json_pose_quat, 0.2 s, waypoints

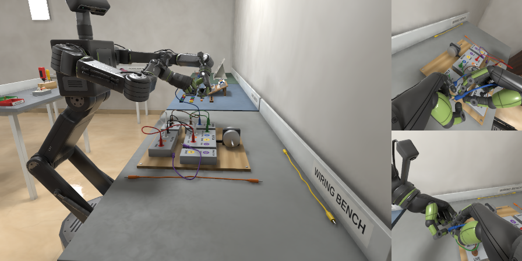R 512 67 190, 39 55 -74, 88 -46 13, 2, tips 15 40 124, 24 58 126, 7 55 125, -10 43 56, -22 42 51. L 521 81 168, -66 -35 -67, -71 60 38, 14, tips 17 -26 106, 18 -67 108, 6 -43 73, -10 -40 62, -22 -39 57. Base. Camera 608 -1152 407, -6 94 -33, 100 7 0
{"right": {"position": [0.512, 0.067, 0.190], "rotation": [0.133, -0.787, -0.500, -0.335], "gripper": 0.002, "thumb": [0.015, 0.040, 0.124], "index": [0.024, 0.058, 0.126], "middle": [0.007, 0.055, 0.125], "ring": [-0.010, 0.043, 0.056], "little": [-0.022, 0.042, 0.051]}, "left": {"position": [0.521, 0.081, 0.168], "rotation": [0.407, 0.449, -0.795, -0.008], "gripper": 0.014, "thumb": [0.017, -0.026, 0.106], "index": [0.018, -0.067, 0.108], "middle": [0.006, -0.043, 0.073], "ring": [-0.010, -0.040, 0.062], "little": [-0.022, -0.039, 0.057]}, "base": [0.000, 0.000, 0.000]}

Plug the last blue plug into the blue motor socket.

{"right": {"position": [0.518, 0.048, 0.192], "gripper": 0.000, "thumb": [0.017, 0.058, 0.117], "index": [0.022, 0.048, 0.122], "middle": [0.005, 0.048, 0.121], "little": [-0.021, 0.041, 0.052]}, "left": {"position": [0.542, 0.098, 0.179], "rotation": [0.390, 0.453, -0.802, 0.003], "index": [0.017, -0.067, 0.108], "middle": [0.006, -0.043, 0.074], "ring": [-0.010, -0.040, 0.065], "little": [-0.022, -0.039, 0.059]}}
